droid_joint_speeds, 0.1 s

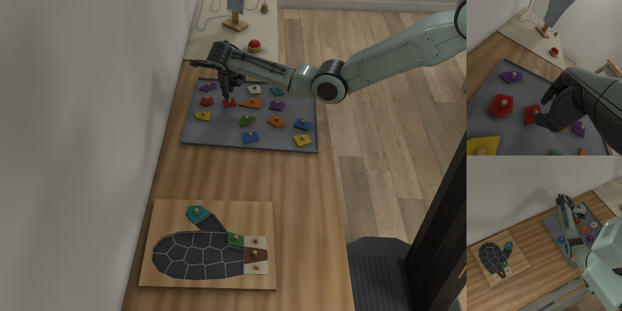R joints 21 41 54 -38 -92 83, 658 -361 60, -1 -3 -100, -29 -96 3, 12, tips 20 35 148, 21 78 151, 8 53 90, -13 49 80. Torso joints 706. Base. Camera 586 976 1046, 3 -72 -70, -100 -5 1

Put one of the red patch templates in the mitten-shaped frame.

[0.03, -0.07, 0.00, 0.04, 0.14, 0.07, 0.96, 0.010, 0.040, 0.000, 0.010, -0.020, 0.000, 0.000, 0.000, 0.000, 0.000, 0.000, 0.000, 0.000, 0.000, 0.000, 0.00]
